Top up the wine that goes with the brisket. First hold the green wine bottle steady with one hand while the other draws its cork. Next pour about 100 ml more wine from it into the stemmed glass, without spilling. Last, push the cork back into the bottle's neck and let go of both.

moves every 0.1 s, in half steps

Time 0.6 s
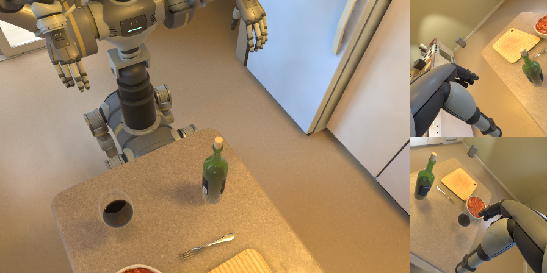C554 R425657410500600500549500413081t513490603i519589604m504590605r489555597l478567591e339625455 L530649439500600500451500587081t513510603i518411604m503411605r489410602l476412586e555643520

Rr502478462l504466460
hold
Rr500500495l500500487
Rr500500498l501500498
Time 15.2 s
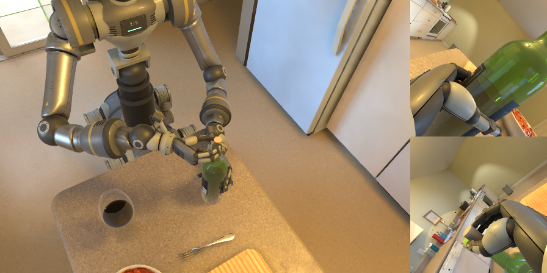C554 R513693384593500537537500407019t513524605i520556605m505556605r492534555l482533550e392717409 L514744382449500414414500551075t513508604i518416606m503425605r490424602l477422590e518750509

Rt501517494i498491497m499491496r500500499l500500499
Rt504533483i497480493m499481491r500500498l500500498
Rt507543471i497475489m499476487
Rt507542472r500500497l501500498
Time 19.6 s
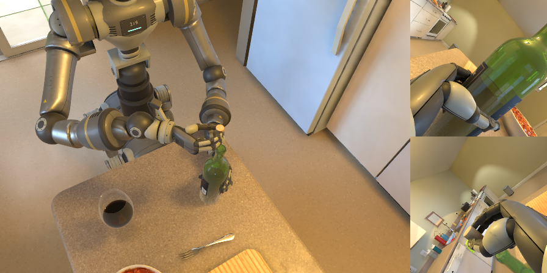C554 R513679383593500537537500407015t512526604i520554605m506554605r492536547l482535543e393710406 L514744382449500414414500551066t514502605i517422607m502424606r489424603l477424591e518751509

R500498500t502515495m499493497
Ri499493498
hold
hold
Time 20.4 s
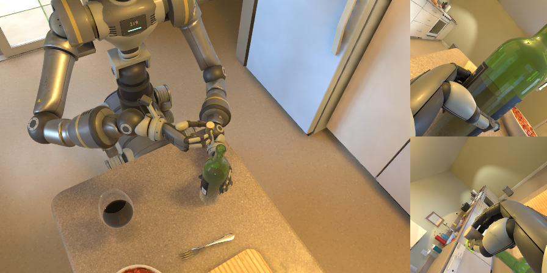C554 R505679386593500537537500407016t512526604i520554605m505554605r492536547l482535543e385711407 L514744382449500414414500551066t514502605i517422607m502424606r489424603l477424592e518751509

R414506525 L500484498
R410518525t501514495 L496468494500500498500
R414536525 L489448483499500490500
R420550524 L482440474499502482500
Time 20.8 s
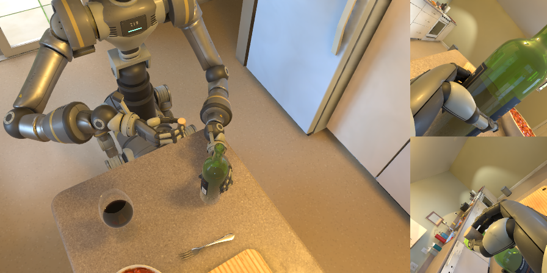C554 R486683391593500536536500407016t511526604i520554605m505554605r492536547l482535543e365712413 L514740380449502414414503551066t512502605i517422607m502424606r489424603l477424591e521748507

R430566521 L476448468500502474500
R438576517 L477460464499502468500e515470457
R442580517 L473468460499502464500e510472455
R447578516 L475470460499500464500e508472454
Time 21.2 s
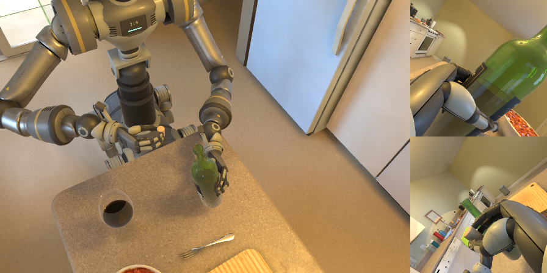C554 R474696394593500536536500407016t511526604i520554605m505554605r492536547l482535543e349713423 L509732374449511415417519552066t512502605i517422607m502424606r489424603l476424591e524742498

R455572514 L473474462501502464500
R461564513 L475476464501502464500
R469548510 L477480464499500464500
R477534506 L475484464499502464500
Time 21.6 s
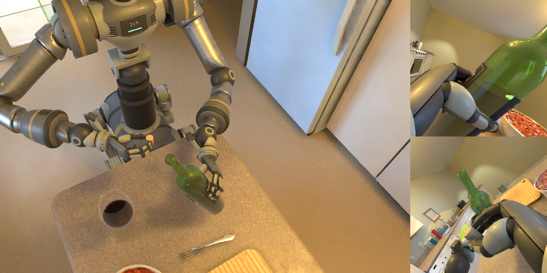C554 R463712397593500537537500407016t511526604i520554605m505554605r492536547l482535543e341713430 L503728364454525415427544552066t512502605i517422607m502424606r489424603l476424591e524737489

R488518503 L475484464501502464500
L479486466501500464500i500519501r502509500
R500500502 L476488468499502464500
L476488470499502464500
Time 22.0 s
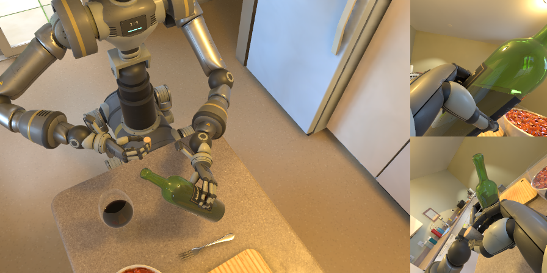C554 R462714398593500537537500407016t511526604i520554605m505554605r492536547l482535543e340713431 L498726356461537415442562553066t512502605i516422607m502424606r489424603l476424591e522732481

L480488472499500466500e497470468
L484488477501500466500
L489488481501502468500
L491486487501502468500
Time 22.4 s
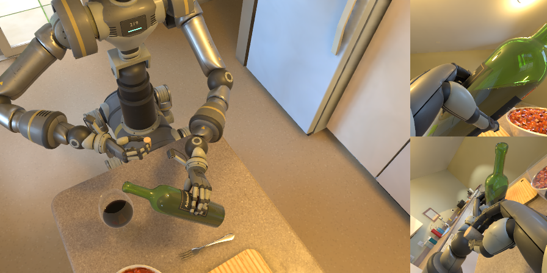C554 R462714397593500537537500407016t511526604i520554605m505554605r492536547l482535543e340713431 L495724350471545416460574553066t513502605i516422607m502424606r489424603l476424592e521726475

L494488494500500470500
L500486498500500472500
L502490502500500478500
L502490502499500486500
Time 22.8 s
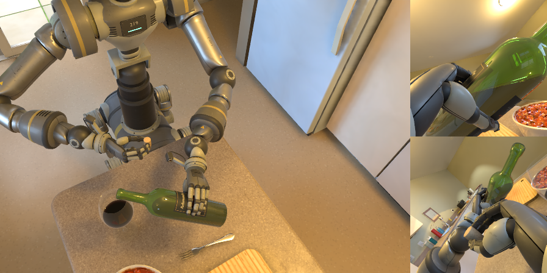C554 R462714397593500537537500407016t511526604i520554605m505554605r492536547l482535543e340713431 L494723349480550416474580554066t513502605i516422607m502425606r489424603l476425592e523721473

R500500502 L500492502501500492500
hold
Lt499449493i501519501m502519496r500508500
Rt501514496m500494498
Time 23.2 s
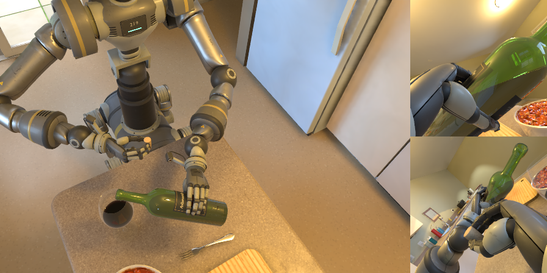C554 R462714398593500537537500407016t511526604i520554605m505554605r492536547l482535543e340713431 L495722349482551416478582554066t514502605i516422607m502425606r489424603l476425592e524720473

hold
hold
L500496504
R498498504
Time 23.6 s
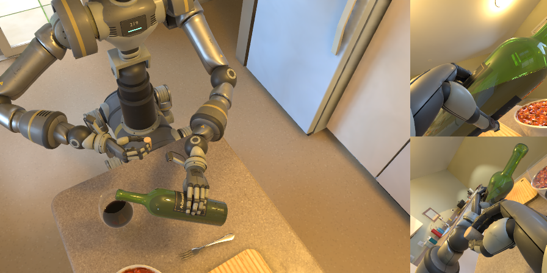C554 R462714398593500537537500407016t510526604i520554605m505555605r492536547l482535543e340713431 L495722349482551416478582554066t514502605i517422607m503425606r489424603l477425592e524720473

hold
Lt498449493
hold
hold
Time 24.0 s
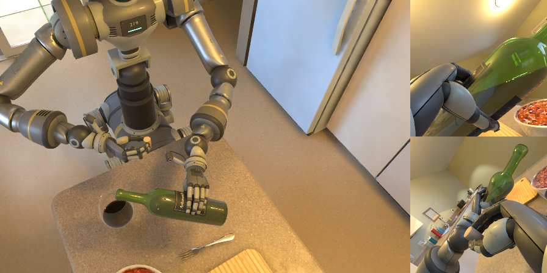C554 R462714398593500537537500407016t510526604i520554605m505555605r492536547l482535543e340713432 L495722349482551416478581554066t513502605i517422607m503425606r489424603l477425592e524720473

L500492502500500496500
L500488502498500494500
L502484502499500492500
L504484502501500488500
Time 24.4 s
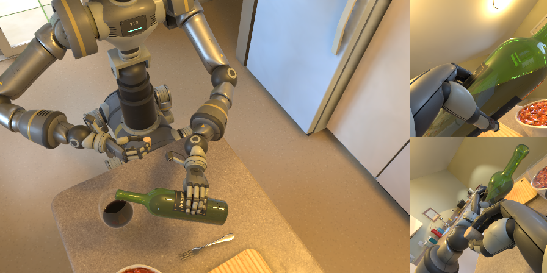C554 R462714398593500537537500407016t510526604i520554605m505555605r492536547l482535543e340713432 L495721349484551415481582553066t513502605i517422607m503425606r489424603l477425592e525719473

L504480500501500486500
L504482502499500488500
L502482502499500488500t497450493r501509500l500502500
L502484502501500488500
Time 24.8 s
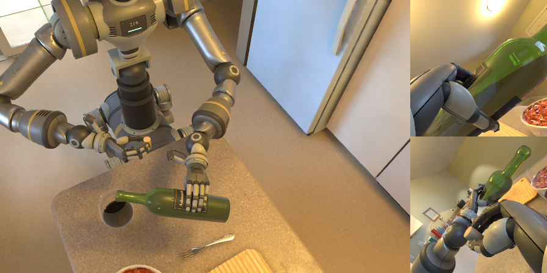C554 R462714398593500537537500407016t510526604i520554605m505555605r492536547l482535543e340713432 L496719349489552415489584553066t513502605i517422607m503425606r489424603l477425592e527716472

L502482502501500488500
L502482502499500490500
L500484502499500490500e506482496
L500486502501500492500e508480497
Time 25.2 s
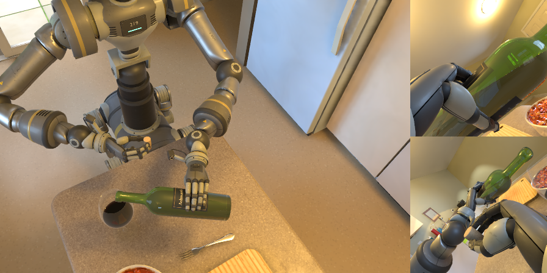C554 R462714398593500537537500407016t510526604i520554605m505555605r492536547l482535543e340713432 L496716349493553415495585553066t513502605i517422607m503425606r489425603l477425592e528712472

L500484502501500492500e508480497
Rt502515495i498493498m500493497 L500488502501500492500e508484497
L500484502498500494500e506484496
L500486504500500494500e506486498
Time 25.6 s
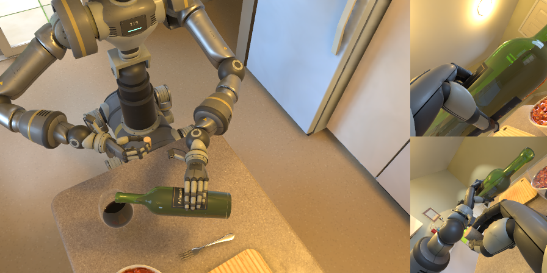C554 R462714398593500537537500407016t510526604i519554605m505555605r492536547l482535543e340713432 L496714349496553415500585553066t513502605i517422607m503425606r489425603l477425592e530709471

L500486504500500494500e506486498
L500486502e504488496
L500488502500500498500e504490496
L500490502500500498500e504490498
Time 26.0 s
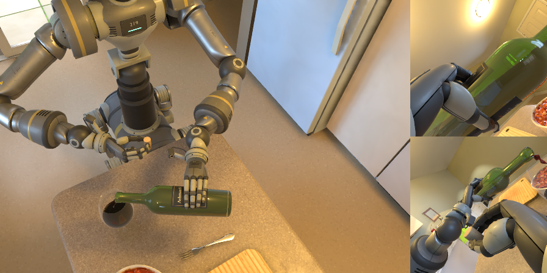C554 R462714398593500537537500407016t510526604i519554605m506555605r492536547l482535543e340713432 L496712349497553415503585553066t513502605i517422607m503425606r489425603l477425592e530707471

R500498502 L500492502500500496500e502492498
L500490502e502492498
Le502492498
hold
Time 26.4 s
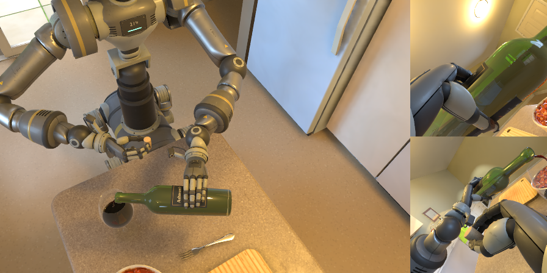C554 R462714398593500537537500407016t510526604i519554605m506555605r492536547l482535543e340713432 L496712349498553415504585553066t512502605i517422607m503425606r489425603l477425592e531706470

L500494504
L500492504500500498500
hold
L500494502
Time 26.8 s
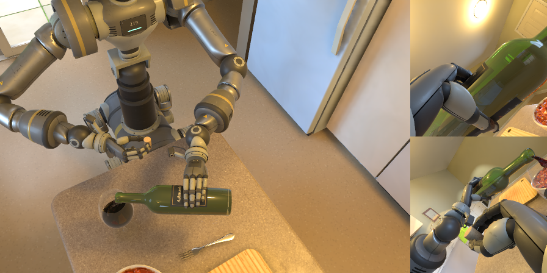C554 R462714398593500537537500407016t510526604i519554605m506555605r492536547l482535543e340713432 L496711349499553415505584553066t512502605i517422607m503425606r489424603l477424591e531706471

hold
Lt499450493i500518501m501519497r501508500l498502501
hold
hold
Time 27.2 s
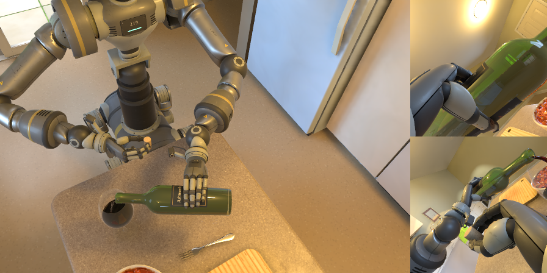C554 R462714398593500537537500407016t510526604i519554605m506555605r492536547l482535543e340713432 L496711349499553416505584553066t512502605i518422607m503425607r489424603l477424591e531706471

hold
hold
Lt501450494l499503501
hold
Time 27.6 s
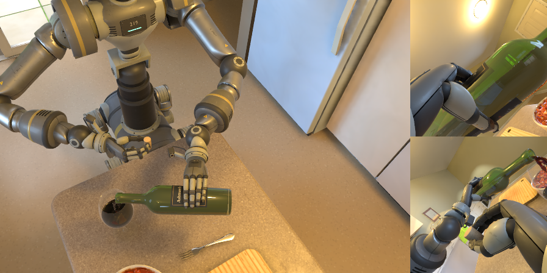C554 R462714398593500537537500407016t510526604i519554605m506555605r492536547l482535543e340713432 L496711349499553416505584553066t512502605i518422607m503425607r490424603l477424591e531706471

hold
L498494502
L498492502
L500490502
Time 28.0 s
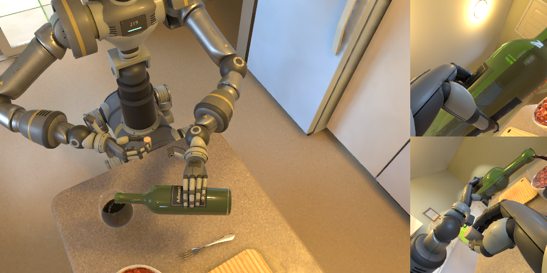C554 R462714398593500537537500407016t510526604i519554605m506555605r492536547l482535543e340713432 L496711349499553416505584553066t512502605i518422607m503425607r490424603l477424592e531706470

L500490502
L500490502
L498490504
hold
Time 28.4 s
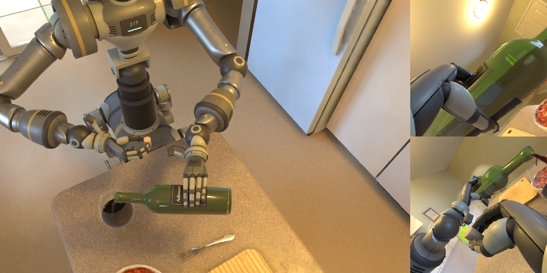C554 R462714398593500537537500407016t510526604i519554605m506555605r492536547l482535543e340713432 L496710349499553416505584553066t512502605i518422607m503425607r490424603l477424592e531705470

L500494502
L500494502
Lt502450494i499518501
hold
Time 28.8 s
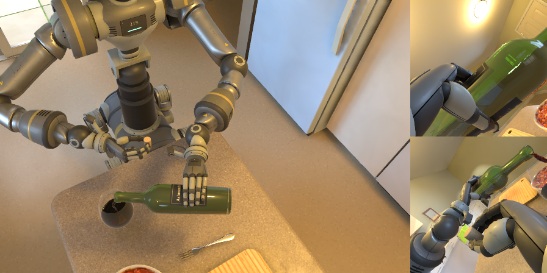C554 R462714398593500537537500407016t510526604i519554605m506555605r492536547l482535543e340713432 L496710349499553416505584553066t512502605i518422607m503425607r490424603l477424592e531705470

L500494502500500498500
hold
hold
hold
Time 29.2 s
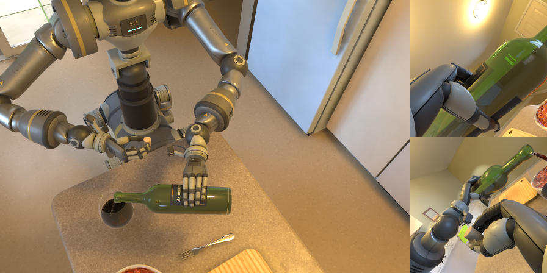C554 R462714398593500537537500407016t510526604i519554605m506555605r492536547l482535543e340713432 L496709349499554416506584553066t513502605i517422607m503425607r490424603l477425592e531704470

hold
hold
hold
hold
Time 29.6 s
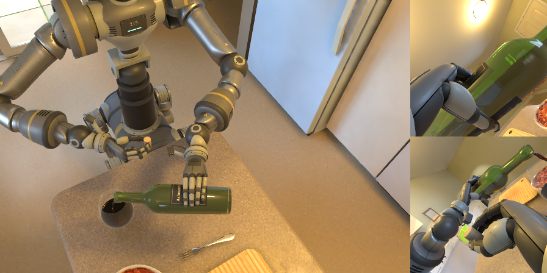C554 R462714398593500537537500407016t510526604i519554605m506555605r492536547l482535543e340713432 L496709349499554416506584553066t513502605i517422607m503425607r490424603l477425592e531704470

hold
hold
hold
hold
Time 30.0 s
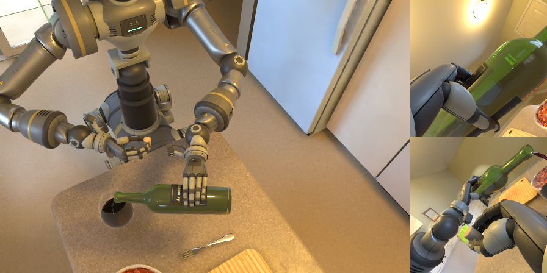C554 R462714398593500537537500407016t510526604i519554605m506555605r492536547l482535543e340713432 L496709349499554416506584553066t513502605i517422607m503425607r490424603l477425592e531704470

L498494504
hold
L500494502498500498500
hold
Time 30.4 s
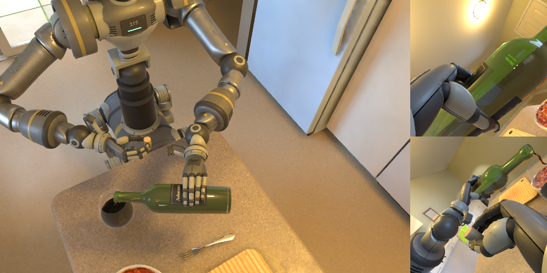C554 R462714398593500537537500407016t510526604i519554605m506555605r492536547l482535543e340713432 L496709349500553415506585553066t513502605i517422607m503425607r490424603l477425592e531704470

L500496502500502500500
Lt500450494l500503501
L500494502
hold
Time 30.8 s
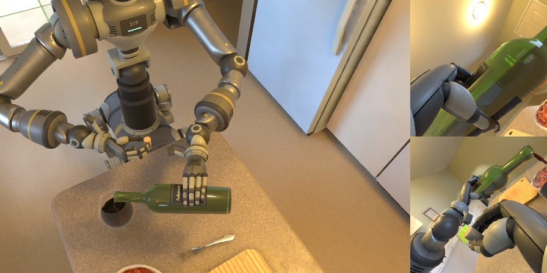C554 R462714398593500537537500407016t510526604i519554605m506555605r492536547l482535543e340713432 L496709349499553415507585553066t513502605i517422607m503425607r490424603l477425592e531704470

hold
L500494504
L500494504500500498500
hold
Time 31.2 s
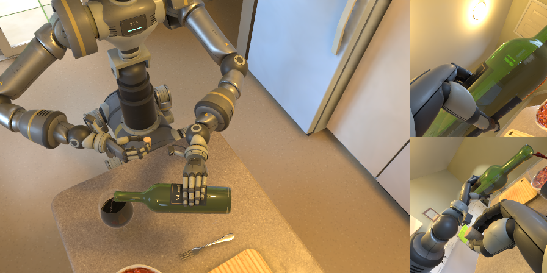C554 R462714398593500537537500407016t510526604i519554605m506555605r492536547l482535543e340713432 L496709349499553415507585553066t513502605i517422607m503425607r490425603l477425592e531704470

hold
Rt503515494i500494498
hold
hold
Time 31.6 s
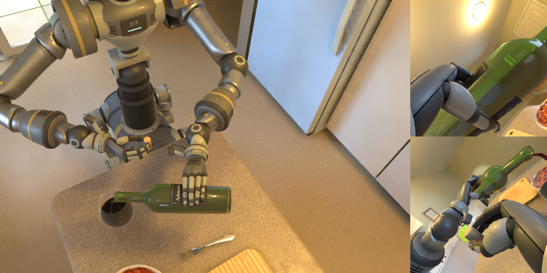C554 R462714398593500537537500407015t511527603i519555605m506555605r492536547l482535543e340713432 L496709349499553415508584553066t513502605i517422607m503425607r490425603l477425592e532704470

hold
hold
hold
L500494502
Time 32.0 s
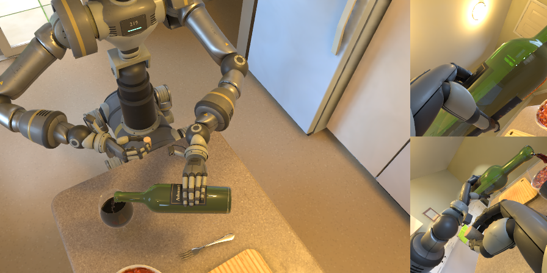C554 R462714398593500537537500407015t511527603i519555605m506555605r492536547l482535543e340713432 L496709349499553415508584553066t513502605i517422607m503425607r490425603l477425592e532704470

hold
L500498502500500502500
L500504502500500506500e500504500
L500510502501500508500e498512500
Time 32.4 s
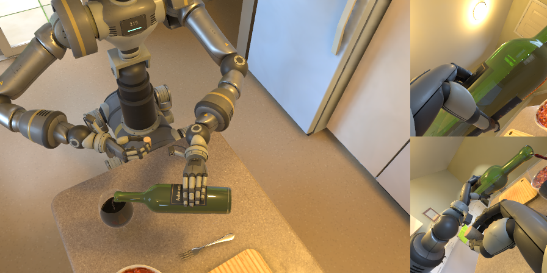C554 R462714398593500537537500407015t511527603i519555605m506555605r492536547l482535543e340713432 L496710349498553415506585553066t513502605i517422607m503425607r490425603l477425592e531705470

L500516502501500512500e494520502
L500520502501500516500e490526505
L500520502499500518500e488530505
L500520502499500518500e488530505
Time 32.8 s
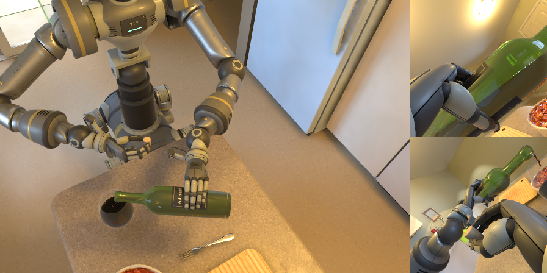C554 R462714398593500537537500407015t511527603i519555605m506555605r492536547l482535543e340713432 L496714349493553415497585553066t513502605i517422607m503425607r490425603l477425592e529710471

L500520502501500518500e488528505
L498514502501500516500e488522503
L496510504501500512500e490518503
L498506504499500508500e494512502
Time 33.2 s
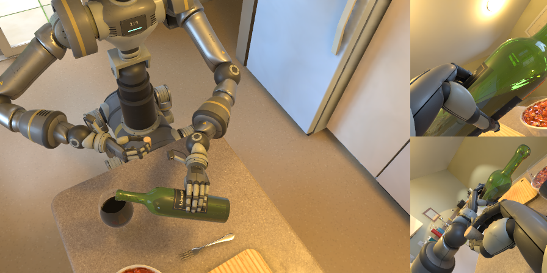C554 R462714398593500537537500407015t511527603i519555605m506555605r492536547l482535543e340713432 L495719349486552416487583553066t513502605i517422607m503425607r489425603l477425592e526716472

L498502502500500506500e498506500
Lt499450494i501519501m500518497e500500498
hold
hold
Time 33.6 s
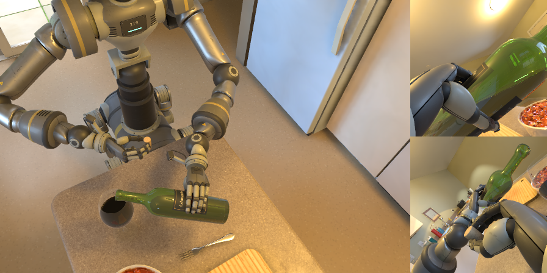C554 R462714398593500537537500407015t511527603i519555605m506555605r492536547l482535543e340713432 L495720349485551416484583553066t513502605i517422607m502425607r489425603l477425592e526717472

hold
hold
L502500504500500506500
L502504506501500516500
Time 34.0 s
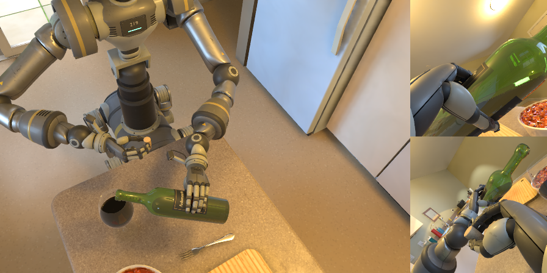C554 R462714398593500537537500407015t511527603i519555605m506555605r492536547l482535543e340713432 L495720349484551415483583553066t513502605i517422607m502425607r489425603l477425592e525718473

Rt502514496i499492498m500492497 L501510508500500524500
L501510510500500530500e489526511
L503514512501498534500e489528513
L507510517499498536500e491530517
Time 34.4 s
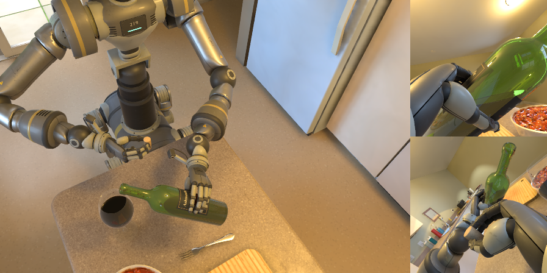C554 R462714398593500537537500407015t511527604i519554605m506555605r492536547l482535543e340713432 L496722351474547416465577553066t513502605i517422607m502425607r489425603l477425592e523724475

L510512523499500536500e494534524
R502496500 L516512527499500536500e500532528
R510482499 L519510534501498536500e505530533
R518466495 L523510538501498536500e509530537
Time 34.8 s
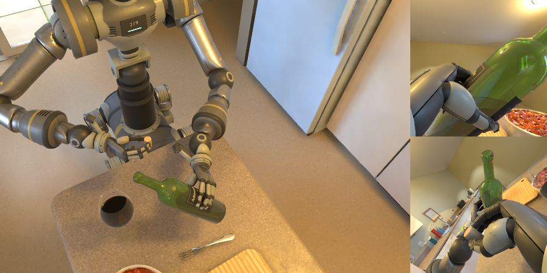C554 R463713397593500537537500407015t511527604i519554605m506555605r492536547l482535543e341713431 L498726356463538415445564553066t513502605i517422607m502425607r489425603l477425592e522731481

R529446494 L527510540499500538500e509530541
R539432491502500500500 L527512542499500538500e507530543
R545422490 L527514544499498536500e504530544
R547416488e550490456 L527518544499498536500e502530546
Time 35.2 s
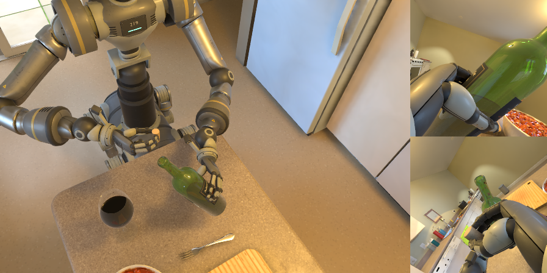C554 R471699395593499537537501407015t511527604i519554605m506555605r492536547l482535543e348712424 L504728365454526415428546552066t512502605i517422607m502425607r489424603l477425592e523738491

R551416488502500500500e556488454 L529522544499500534500e498530546
R553418486e562488455 L529522544499500534500e496528548
R555426486502502498500e568490457 L528526546499498534500e494528548
R555434486e571490462 L527528544499498532500e492526546
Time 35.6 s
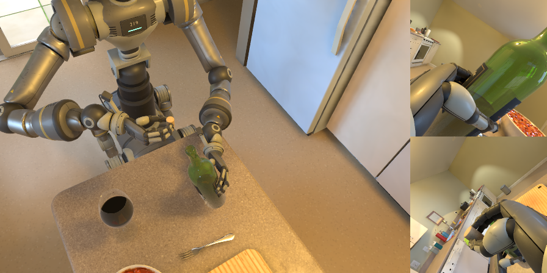C554 R482682392593498537537502407015t511527604i519554605m506555605r492536547l482535543e361709414 L510734375450513414418526551066t511502605i517422607m502425607r489424603l477424591e523745501

R561448485502500498500 L523530540500500530500e491524543
R566460483 L521530536500500526500e487522537
R568480483502500500500 L516534527501500518500e482520529
R564494483 L509534517499500512500t503450494i500518501m502519496r500509500l499504501e478518518
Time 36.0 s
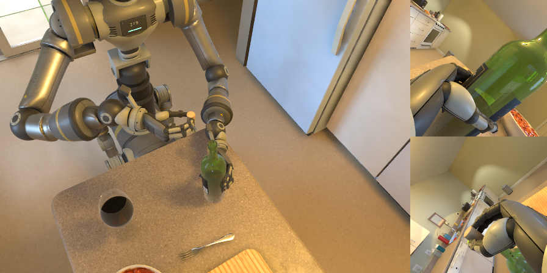C554 R496673388593497537537503407015t511527604i519554605m506555605r492536547l482535543e377708408 L515741382449503414415510551066t510502605i517422607m502425607r489424603l477424591e519750510

R555502484502500498500 L502528506500500506500e477514508
R543502487 L500522502e480510502
R525500494 L498514502e488504501
L498510502e496502502
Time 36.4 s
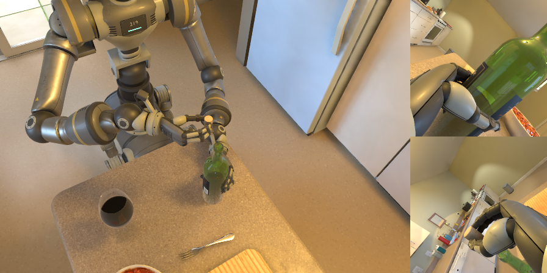C554 R506673386593496537537504407015t511527604i519554605m506555605r492536547l482535543e387708406 L516745383449501414415508551066t514502605i517421607m503425607r489424603l477425592e515752510

Le500502502
hold
R500500500
Rt503515495i499493498
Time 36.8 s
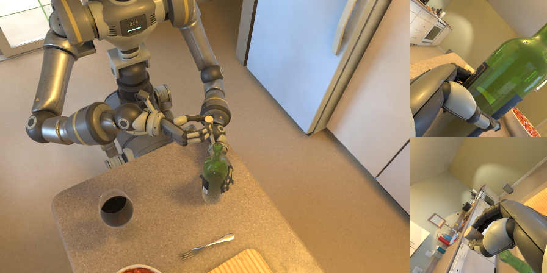C554 R506674386593496537537504407015t511527604i519554605m506555605r492536547l482535543e387709406 L515745383448501414415508551066t515502605i517421607m503425607r489425603l477425592e515752510

R504502498 Lt497459497i500514501m501514498r501507500
R510504497 Lt495469500i500509501m501511498r501505500
R516508495 Lt495476501i500505501m501509499l498502501
R520512496 Lt495479502i500503501m501511498r500504500
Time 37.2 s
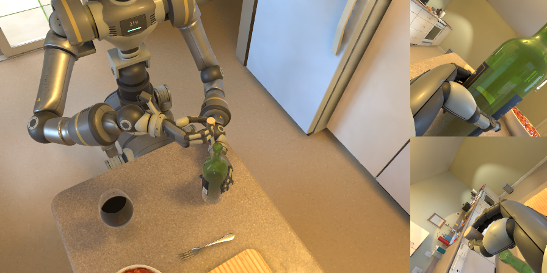C554 R508675385593496537537504407015t511527604i519554605m506555605r492536547l482535543e389709406 L515745383448501414415508551068t515503605i517421607m503424607r489424603l477425592e515752510

R522514496 Lt495482502i500502501m501510498r500503500
R521514494 Lt495483502i500503501l499501500
R517512493 Lt495484502i500503501m500509499r500502500
R514508497 Lt495484502m500508499
